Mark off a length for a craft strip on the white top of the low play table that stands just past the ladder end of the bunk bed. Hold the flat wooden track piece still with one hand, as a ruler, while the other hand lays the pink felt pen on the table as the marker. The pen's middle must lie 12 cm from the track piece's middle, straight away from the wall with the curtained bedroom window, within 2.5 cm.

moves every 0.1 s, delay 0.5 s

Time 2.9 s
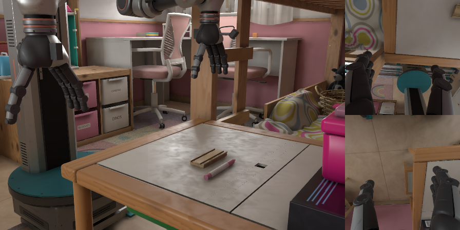C514 R437537409500600500561500579126t500425645i523574647m500574647r477574647e358459435 L528529510500600500439500421126t500576645i523426647m500426647r477426647e464472564

hold
Ri500503499r500503499
Ri500511495r500511495
Ri500517491r500517491
Ri500521487r500521487
Ri500516489r500516489
Ri500511492r500511492
Ri500507495r500507495
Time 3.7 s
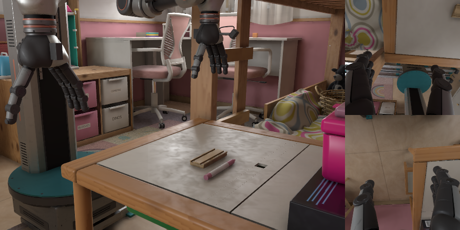C514 R437537409500600500561500579126t500425645i523575646m500574647r477575646e358459435 L528529510500600500439500421126t500576645i523426647m500426647r477426647e464472564

hold
Rt500501500i500502498r500502498 Lt500499500i500501500m500501500r500501500
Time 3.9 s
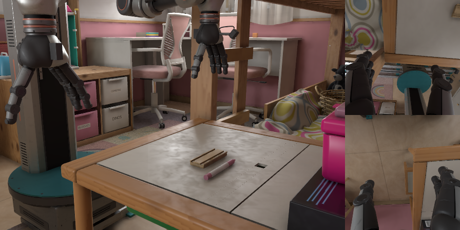C514 R437537409500600500561500579126t500425645i523586641m500574647r477586641e358459435 L528529510500600500439500421126t500576645i523426647m500426647r477426647e464472564

R505495500500502500500t500506500m500494500 L501497500499502499500t500494500i500506500m500506500r500506500
R513488501500505501500t500512500m500489500 L503492499498506496500t500488500i500512500m500512500r500512500
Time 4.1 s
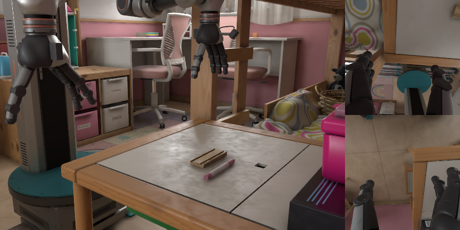C514 R437537409500600500561500579126t500424645i523596634m500574647r477596634e358459435 L528529510500600500439500421126t500576645i523426647m500426647r477426647e464472564

R523480501501509501500t500511500m500489500 L504487498497510494500t500489500i500511500m500511500r500511500
R530474501501512501500t500510499m500490499 L505484498496513492500t500490500i500511500m500511500r500511500
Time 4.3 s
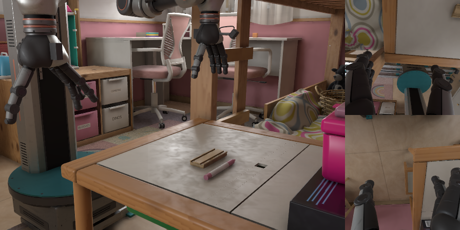C514 R437537409500600500561500579126t500424645i523601630m500574647r477601630e358459435 L528529510500600500439500421126t500576645i523426647m500426647r477426647e464472564

R534470502501514502500t500507499m500489499 L506482497495515491500t500493500i500511500m500511500r500511500
R536467502501516502500t500506500m500489500 L507479496495516492500t500494500i500511500m500511500r500511500
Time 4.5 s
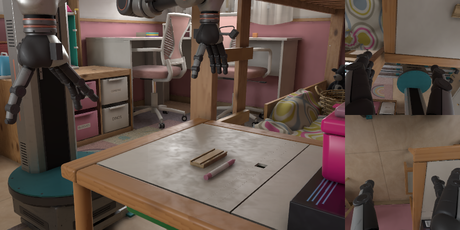C514 R437537409500600500561500579126t500425645i523602630m500574647r477602630e358459435 L528529510500600500439500421126t500575645i523426647m500426647r477426647e464472564

R537465502500517502500t500506500m500488500 L507477495495514493500t500494500i500511500m500511500r500511500
R537465503500517502500t500507500m500487496 L507475494495513494500t500493500i500511500m500511500r500511500
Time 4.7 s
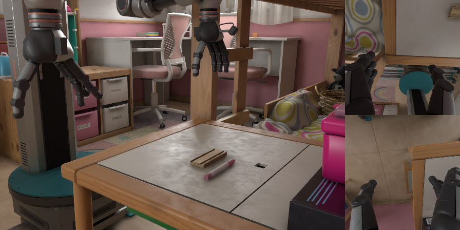C514 R439534409500600500564500577119t500430645i523599633m500567647r477599633e360459435 L529527509503600498436501423119t500570645i523433647m500433647r477433647e463472566

R538465503500517502500t500508500m500488493 L506472492496511496500t500492499i500511500m500511500r500511500
R538466503500518501500t500509500m500488487 L506469489497509497500t500491499i500510500m500510500r500510500e513497499
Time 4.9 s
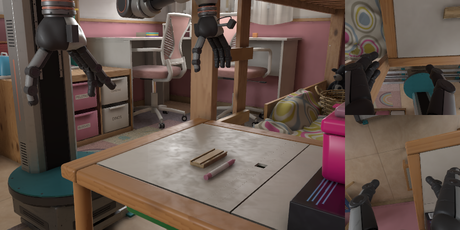C514 R448527409499600501572500569103t500438645i523598633m500559647r477598633e366459434 L530522509510599494427503432103t500562646i523441647m500441647r477441647e463473568

R537468502499518501500t500509500m500488488 L505467487497507498500t500490500i500505500m500505500r500505500
R535469502499518501500t500509496m500489491 L505465486497505499500t500490500i500504500m500504500r500504500
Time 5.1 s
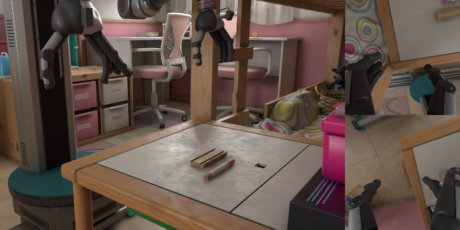C514 R456519410497600502581501559093t500441645i523598633m500552647r477598633e374459434 L532517507515598489419506441093t500559646i523448647m500448647r477448647e463474571

R534470503499518500500t500509492m500490496 L503465485497504499500t500490500
R533471503499518500500t500509490 L501465485498504499500t500501500
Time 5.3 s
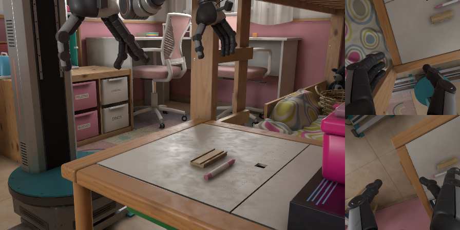C514 R462513410497600502586502551084t500444645i523598633m500546646r477598633e383458435 L533513506517597485415507447086t500557646i523453647m500453647r477453647e464474573

R528474503499516501500t500511487m500495500 L500470487499503499500t500497499i500504499m500504499r500504499
R522480503499512501500t500511490m500496500 L499478490499502499500t500496500i500501500m500501500r500501500
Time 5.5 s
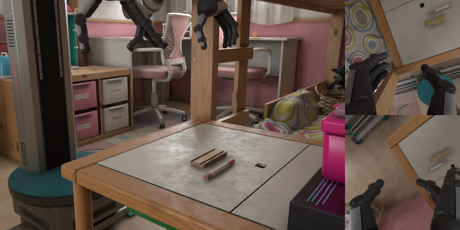C514 R473504411496600503594503535068t500449645i523598633m500535637r477598633e392457436 L534504503519596480411508454072t500551645i523461647m500461647r477461647e467474573

R513488502499507500500t500509494 L499487494t500496500i500501500m500501500r500501500
R505495501t500507498 L500494498500501500500t500492499i500503500m500503500r500503500
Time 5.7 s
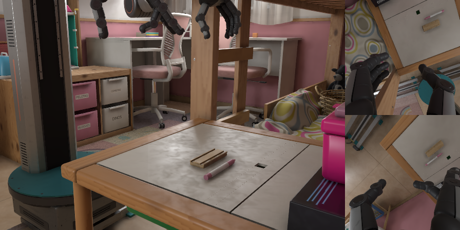C514 R480497412496600503598504522056t500455644i523598633m500528631r477598633e401454437 L535496500519595477410508457065t500545645i523462647m500462647r477462647e469472570

Rt500506500 Lt500499500i500499500m500499500r500499500
L500500500t500499500
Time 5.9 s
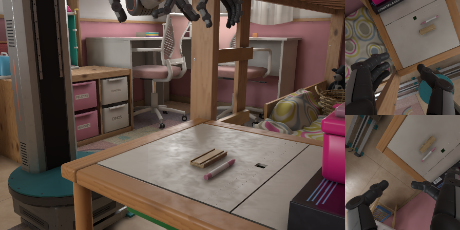C514 R487491412496600503600504508045t500461637i523598633m500524631r477598633e409451438 L535489497519595476409508460063t500544645i523463647m500463647r477463647e471471567

Rt500505499i500504497m500496498r500504497
R500502500t500499500i500505496m500499500r500505496 L500502500
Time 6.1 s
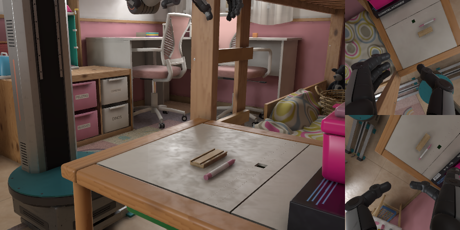C514 R492487413495600503600505500036t500468630i523598633m500522631r477598633e415448439 L535485495520595475408509461059t500541645i523464647m500464647r477464647e473470564

R500505500t500502499i500503497m500496498r500503497e500505501 L500504500e502505502
R500508500t500501500i500502498m500502501r500502498e500510501 L500508500e502509502
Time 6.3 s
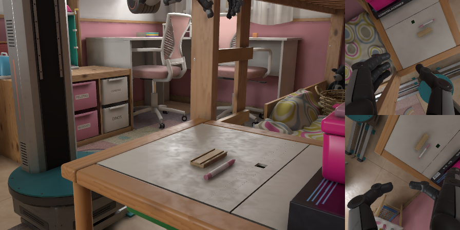C514 R492486413495600502600505499032t500471628i523598633m500521631r477598633e417447440 L535484495519595475408509462057t500539645i523465647m500465647r477465647e473469563

R500512500i500502498r500502498e500513500 L500512500e501513500
R500515499i500504496r500504496e500516500 L500516500e500516500
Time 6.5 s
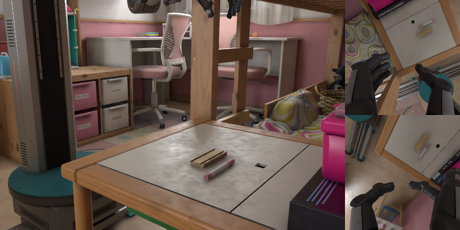C514 R492486413495600502600505499028t500475629i523598633m500521631r477598633e417447440 L535484495519595475408509462056t500538645i523464647m500464647r477464647e473469563

R500519499e500519500 L500519500e500519500
R500523500e499521500 L500522500e499521500
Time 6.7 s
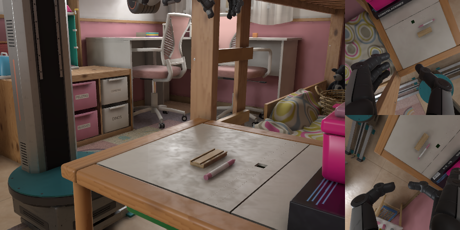C514 R492487413495600502600505499026t500475629i523601631m500519630r477601631e417447440 L535484495519595475408509462057t500538645i523464647m500464647r477464647e473469563

R500526500i500502498r500502498e499522501 L500526500e498522501
R500524500e499522501 L500525499e499521501
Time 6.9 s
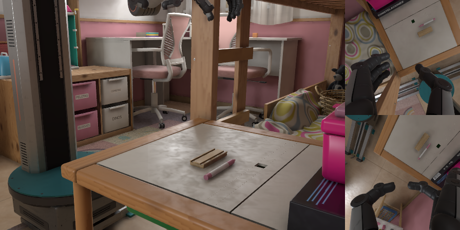C514 R492489413495600502600505499025t500476629i523600632m500519630r477600632e417449440 L535487495519595475408509462057t500538645i523464647m500464647r477464647e474471564

R500522500e499521500 L500522500e500521501
R500521500e499521500 L500520500e500521500
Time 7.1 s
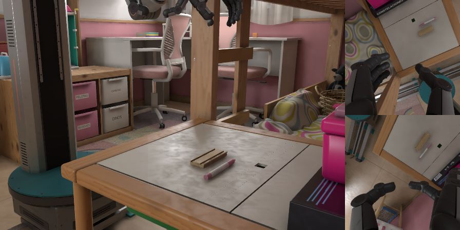C514 R492492413495600502600505499026t500477629i523600631m500520630r477600631e417453440 L535489495519595475408509462057t500538645i523464647m500464647r477464647e474475564

R500520500e500521500 L500520500e500521500
R500520500e500521500 L500520500e500521500
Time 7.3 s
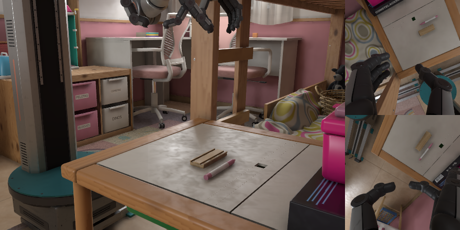C514 R492497413495600502600505499026t500477629i523600631m500521631r477600631e417457440 L535494495519595475408509462057t500538645i523464647m500464647r477464647e473479564

R500521500e500521500 L500521500e500521500
R500520500e500521500 L500520500e500520500
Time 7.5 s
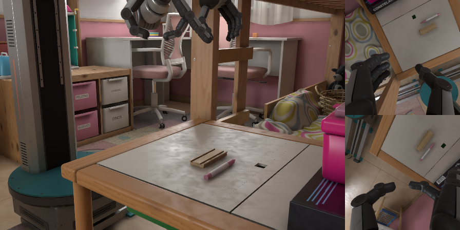C514 R492504413495600502600505499026t500477629i523599632m500521631r477599632e416462440 L535501494519595475408509462057t500538645i523464647m500464647r477464647e473484564

R500520500e500520500 L500520500e500520500
R500520500e500520500 L500520500e500520500
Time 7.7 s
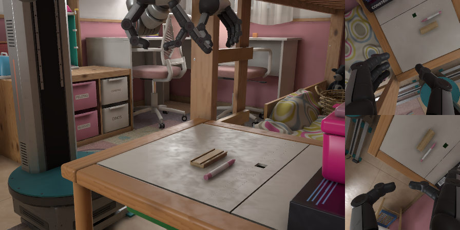C514 R492507413495600502600505499026t500477628i523599632m500521631r477599632e416467440 L535505495519595475408509462057t500538645i523464647m500464647r477464647e473489564

R500519500e500520500 L500520500e500520500
R500520500500501500500e500520500 L500520500e500520500
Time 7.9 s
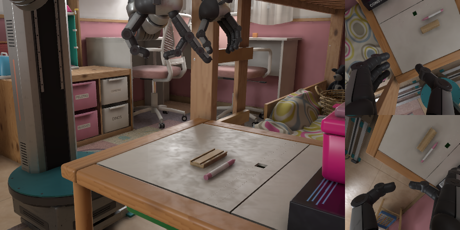C514 R492513413495600502600505499026t500477628i523599632m500521631r477599632e416471440 L535511495519595475408509462057t500538645i523464647m500464647r477464647e473493564

R500520500e500520500 L500520500e500520500
R500519500e500520500 L500519500e500520500
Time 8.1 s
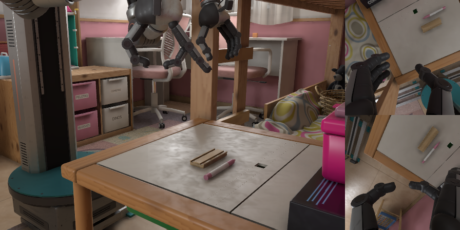C514 R492518413495600502600505499026t500477628i523599632m500521631r477599632e416476440 L535515495519595475408509462057t500538645i523464647m500464647r477464647e473498564

R500520500e500520500 L500520500e500520500
R500520500e500520500 L500520500e500520500
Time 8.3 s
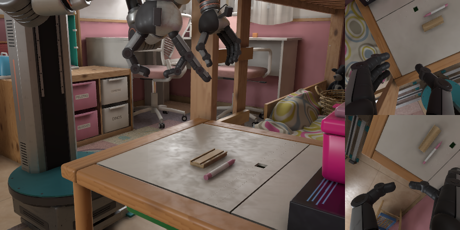C514 R492522413495600502600505499026t500477628i523599632m500521631r477599632e416480440 L535520495519595475408509462057t500538645i523464647m500464647r477464647e473503564

R500521500e500520500 L500520500e500520500
R500519500e500520500 L500519500e500520500
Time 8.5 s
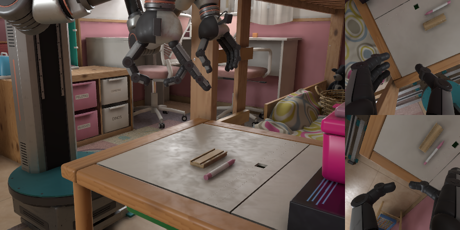C514 R492525413495600502600505498026t500477628i523599632m500521631r477599632e416485440 L535523495519595475408509462057t500538645i523464647m500464647r477464647e473507564

R500519500e500520500 L500519500e500520500
R500520500e500520500 L500520500e500520500
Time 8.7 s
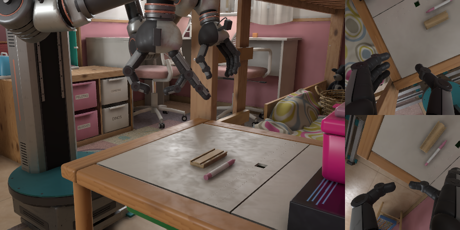C514 R492531413495600502600505498026t500477628i523599632m500521631r477599632e416489440 L535529495519595475408509462057t500538645i523464647m500464647r477464647e473511564

R500521500e500520500 L500521500e500520500
R500520500e500520500 L500520500e500520500
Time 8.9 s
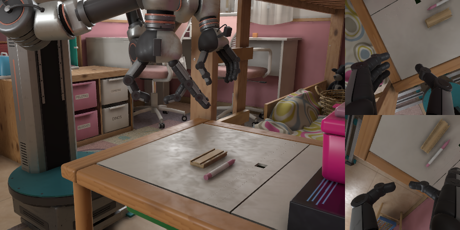C514 R492536413495600502600505498026t500477628i523599632m500521631r477599632e416494440 L535533495519595475408509462057t500538645i523464647m500464647r477464647e473516564

R500519500e500520500 L500519500e500520500
R500520500e500520500 L500520500e500520500
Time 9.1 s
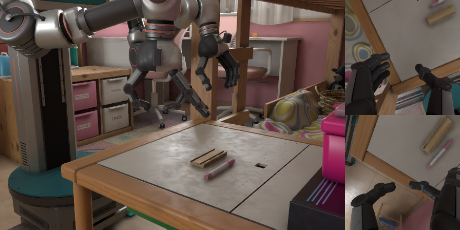C514 R492540413495600502600505498026t500477628i523599632m500521631r477599632e416498440 L535537495519595475408509462057t500538645i523464647m500464647r477464647e473520564

R500520500e500520500 L500520500e500520500
R500519500e500520500 L500520500e500520500
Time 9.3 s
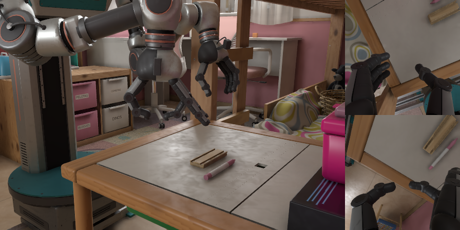C514 R492544413495600502600505498026t500477628i523599632m500521631r477599632e416503440 L535542495519595475408509462057t500538645i523464647m500464647r477464647e473525564

R500518500e500520500 L500518500e500520499
R500516500e500520499 L500516500e501519498
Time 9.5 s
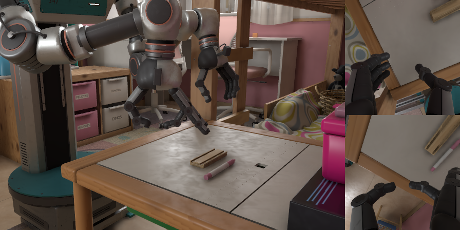C514 R492548413495600502600505498026t500477628i523599632m500521631r477599632e416507440 L535545495519595475408509462057t500538645i523464647m500464647r477464647e473529564

R500512500e500517499 L500512500e502516498
R500508500e500510499 L500508500e501510499
